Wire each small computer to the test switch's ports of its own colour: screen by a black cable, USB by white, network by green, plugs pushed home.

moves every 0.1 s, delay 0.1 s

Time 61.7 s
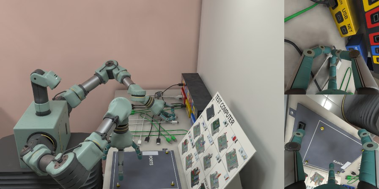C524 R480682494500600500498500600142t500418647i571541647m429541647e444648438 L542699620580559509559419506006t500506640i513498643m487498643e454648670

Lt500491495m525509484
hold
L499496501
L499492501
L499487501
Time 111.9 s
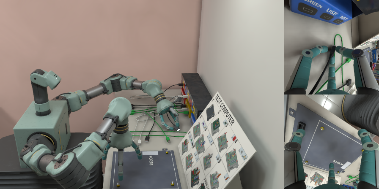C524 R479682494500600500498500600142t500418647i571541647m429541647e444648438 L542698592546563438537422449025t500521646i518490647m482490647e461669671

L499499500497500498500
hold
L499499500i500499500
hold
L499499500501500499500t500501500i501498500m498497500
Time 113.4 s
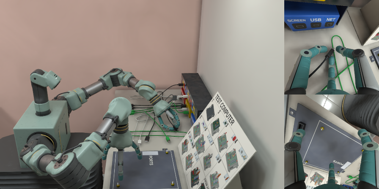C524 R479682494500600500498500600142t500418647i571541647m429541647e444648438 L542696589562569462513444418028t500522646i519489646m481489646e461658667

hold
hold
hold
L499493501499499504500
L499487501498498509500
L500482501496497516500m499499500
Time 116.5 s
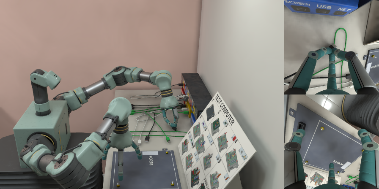C524 R479682494500600500498500600142t500418647i571541647m429541647e444648438 L540694590523593471549464421000t500508648i508497647m494498646e469649647

L495506496527498505500
L499507498531496505500
L501505499532495505500t500492497i492504496m509504496
L502502501532494507500t500492496i491505495m510505495
L502500503530494509500t500492496
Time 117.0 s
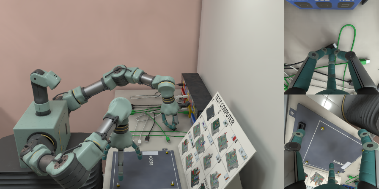C524 R479682493500600500498500600142t500418647i571541647m429541647e444648438 L539696589516598511554501416000t500507647i507496647m494496647e471641627

L500499506521495507500t500498497i496503496m504503496
L498499509t500508500i505497499m494498499
L496499513501499500500t500514500i512494500m488494500
L494498514496501497500t500515501i512493501m488493501
L494499512491503495500t500514501
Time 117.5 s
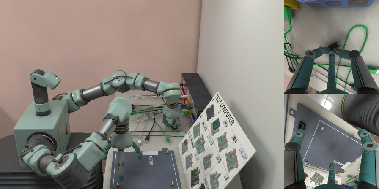C524 R480682494500600500498500600142t500418647i571541647m429541647e444648438 L538696593508594533558523422013t500514645i513492646m487493646e472642608

L495500509489504495500t500511501
L496501506490503496500t500508501
hold
Lt500503502
hold
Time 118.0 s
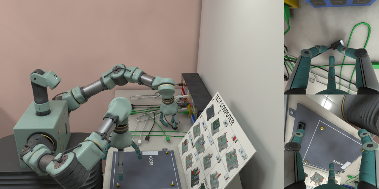C524 R479682494500600500498500600142t500418647i571541647m429541647e444648438 L537696595515597521556510417030t500525646i519489647m481489647e470638623

Lt500501502
Lt500500502
hold
L499501501t500500501
Lt500499500
hold
L501502502493500501500
L504502503485500501500t500499500
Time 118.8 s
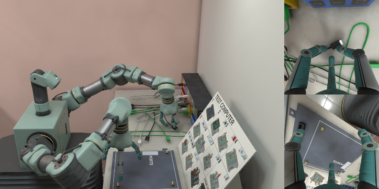C524 R479682493500600500498500600142t500418647i571541647m429541647e444648438 L537696595515597521556509417029t500524647i519489647m481489647e470638623

L506503504479501499500
L507504505479502497500
L505503504484502497500t500501500
L502502502
hold
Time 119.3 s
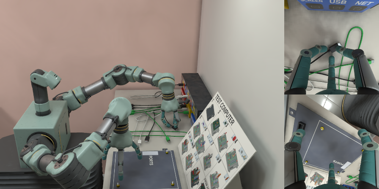C524 R479682494500600500498500600142t500418647i571541647m429541647e444648438 L540697595517598496554488417028t500521647i519489647m481489647e470643636

hold
hold
hold
hold
L501501499493497503500
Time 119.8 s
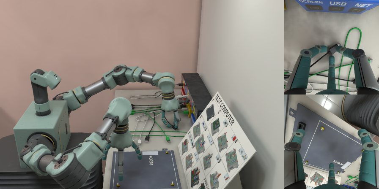C524 R479682494500600500498500600142t500418647i571541647m429541647e444648438 L540697595517598494554485417028t500522647i519489647m481489647e470644637

L503503498487495505500
L504504497485495503500
L503504498488498499500i499500500m501500500
L501502498492499496500t500496499i495503498m506503498
L500501499495500496500t500494498i492504497m508504497
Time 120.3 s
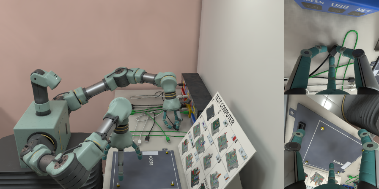C524 R480682494500600500498500600142t500418647i571541647m429541647e444648438 L541698594514597482558477422028t500522646i519489647m481489647e471648640

L500501499497500497500i493504497m507504497
L499500500t500496499
Lt500495498i494504497m506504497
Lm507505497
Li495503498m506504497
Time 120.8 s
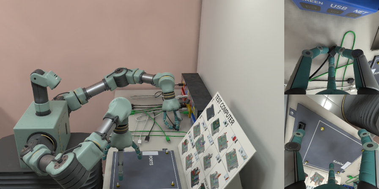C524 R479682494500600500498500600142t500418647i571541647m429541647e444648438 L542699593519595475557469424019t500519645i515491645m485491645e470650644

Lt500497499i496502498m505503498
L497499503500498500500m504503498
L495499505499497499500t500498499i497502499m503502499
L495499505498497499500t500499500i499501500m501501500
L497499504t500500499i500499500m500499500
Lt500501500i501499500m499499500
hold
